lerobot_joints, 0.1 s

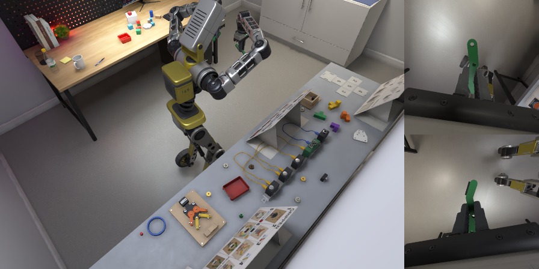R joints 116 5 -93 78 -64 94 151, 414 45 342, 0 0 -100, -97 -23 0, 12. L joints 114 61 -86 112 111 -108 71, 368 261 347, 0 0 -100, 28 -96 0, 12. Torso joints 436. Base. Camera -531 -1080 1303, 30 55 -78, 85 -53 -5
{"right_j1.pos": 116.4, "right_j2.pos": 4.6, "right_j3.pos": -93.5, "right_j4.pos": 78.4, "right_j5.pos": -63.8, "right_j6.pos": 94.0, "right_j7.pos": 150.8, "right_grip.pos": 11, "left_j1.pos": 114.3, "left_j2.pos": 61.0, "left_j3.pos": -86.0, "left_j4.pos": 112.1, "left_j5.pos": 111.2, "left_j6.pos": -108.3, "left_j7.pos": 71.2, "left_grip.pos": 11, "t1.pos": 436.1, "forward.pos": 0.0, "left.pos": 0.0, "turn_left.pos": 0.0}

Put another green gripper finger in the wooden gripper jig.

{"right_j1.pos": 116.4, "right_j2.pos": 4.9, "right_j3.pos": -93.4, "right_j4.pos": 78.6, "right_j5.pos": -63.9, "right_j6.pos": 93.9, "right_j7.pos": 150.7, "right_grip.pos": 0, "left_j1.pos": 114.4, "left_j2.pos": 60.7, "left_j3.pos": -86.1, "left_j4.pos": 111.9, "left_j5.pos": 111.2, "left_j6.pos": -108.4, "left_j7.pos": 71.3, "left_grip.pos": 0, "t1.pos": 436.1, "forward.pos": -38.2, "left.pos": -2.2, "turn_left.pos": 6.5}
